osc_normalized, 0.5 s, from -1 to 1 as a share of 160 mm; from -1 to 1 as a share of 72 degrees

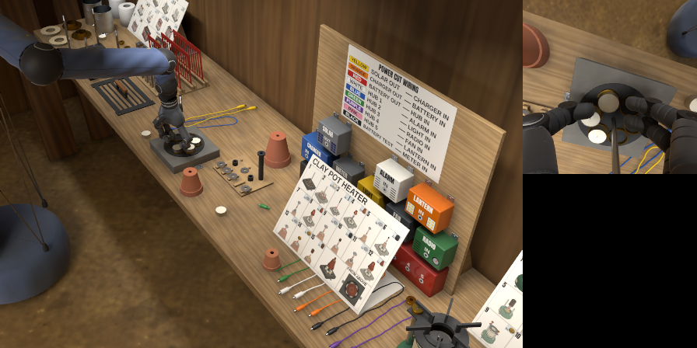R 596 -743 74, 7 2 -100, -22 98 0, 44, tips 0 -34 159, 15 32 160, -15 32 160. Base. Camera -227 -2440 1439, 45 63 -63, 82 -57 1

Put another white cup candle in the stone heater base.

[-0.131, 0.469, 0.063, -0.002, 0.002, -0.214, 0.42, 0.000, 0.000, 0.000, 0.000, 0.000, 0.000, 0.000, 0.000, 0.000, 0.000, 0.000, 0.000]
